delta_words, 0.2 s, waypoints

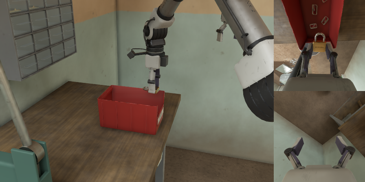R 427 278 1239, 0 100 0, -88 0 -47, 96. L 65 392 940, 0 100 0, 38 0 93, 39. Camera 556, 0 40 92, 100 0 0

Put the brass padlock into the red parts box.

R right 0 L right 1 down 29 away 4 cw 1 close 39
